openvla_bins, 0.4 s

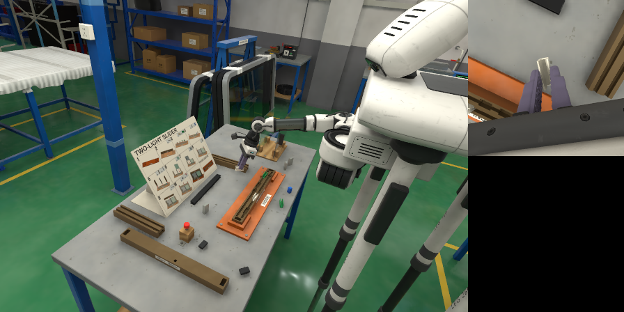R 32 47 1284, -35 84 40, -20 -49 85, 13. Base. Camera 804, 9 -85 -53

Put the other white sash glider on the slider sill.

135 164 61 129 68 93 0 128 128 128
